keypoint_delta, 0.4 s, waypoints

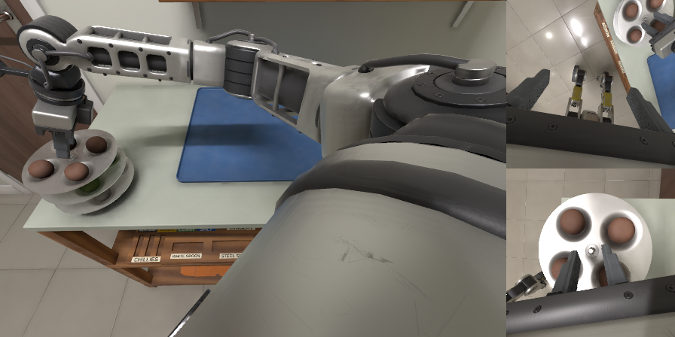R -385 324 313, -45 88 -13, -28 0 96, 32. L -395 47 106, 0 100 0, 63 0 78, 110. Base. Head -51 52. Camera 481, 0 79 62, 100 0 0

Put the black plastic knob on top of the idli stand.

R638482529469497544509497547 L500500500 E499500
